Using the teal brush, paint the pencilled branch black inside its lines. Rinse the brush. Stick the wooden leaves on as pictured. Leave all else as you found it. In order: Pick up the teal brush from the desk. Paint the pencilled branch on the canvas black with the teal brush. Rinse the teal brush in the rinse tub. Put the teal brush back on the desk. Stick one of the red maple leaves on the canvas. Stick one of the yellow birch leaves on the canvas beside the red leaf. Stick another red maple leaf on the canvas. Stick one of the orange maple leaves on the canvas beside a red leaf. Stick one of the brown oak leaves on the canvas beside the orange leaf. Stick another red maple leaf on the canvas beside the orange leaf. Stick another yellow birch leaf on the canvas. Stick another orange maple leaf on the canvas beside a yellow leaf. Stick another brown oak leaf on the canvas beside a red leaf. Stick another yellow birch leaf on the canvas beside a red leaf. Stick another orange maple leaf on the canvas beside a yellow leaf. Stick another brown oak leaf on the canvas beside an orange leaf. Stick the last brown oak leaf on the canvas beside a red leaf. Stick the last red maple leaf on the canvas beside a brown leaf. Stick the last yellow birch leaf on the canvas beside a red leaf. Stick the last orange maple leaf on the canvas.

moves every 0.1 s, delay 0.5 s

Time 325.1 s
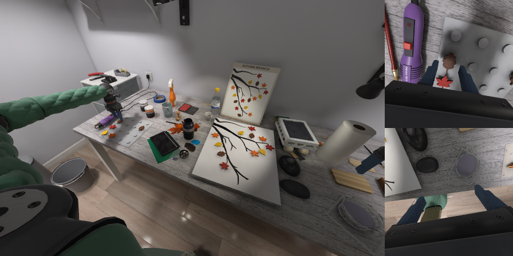C541 R639592299500600500593500464110e689543183 L365649447500600500592500461046e332567328 E521541

hold
L501498499500500500460
L501498499500500500460
L501498499500500500460
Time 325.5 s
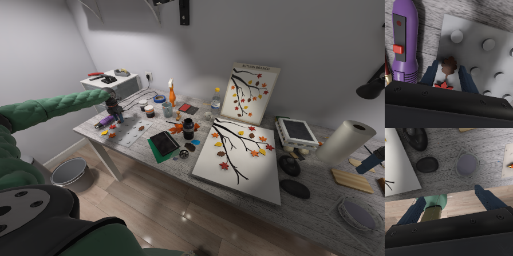C541 R639592299500600500593500464110e689543183 L365655447500600500592500461046e332569328 E521541

L500498499500500500460
hold
hold
hold
hold
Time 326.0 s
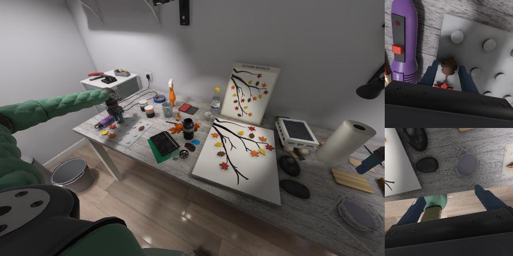C541 R639592299500600500593500464110e689543183 L365655447500600500592500461041e332569329 E521541

L502486498500503500500
L506475495500507500500
L519474486500512500500
L534480476500516500500
L541485471500518500500
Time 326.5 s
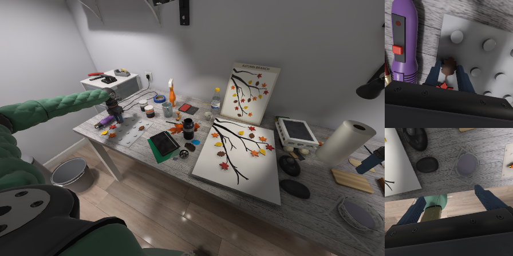C541 R639592299500600500593500464110e689543183 L365655447500600500592500461035e332569329 E521541

L544488470500519499500
L543490471500520499500
L542491472500519500500
L544492471499519500500
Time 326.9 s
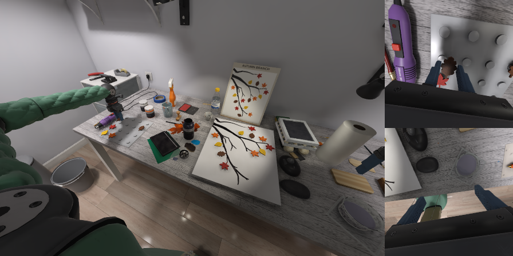C541 R639592299500600500593500464110e689543182 L371647443500600500586500449035e331566326 E521541

L544492472499519500500
L543493473500519499500e505501508
L542494474500518499500
L544494474500519500500
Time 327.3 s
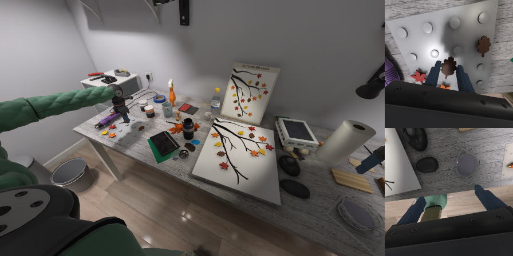C541 R639592299500600500593500464110e689543183 L387643432500600501570500429035e328564322 E521541

L544496474499519500500
L542497476499518500500
L542497476500519500500
L543497476500519499500
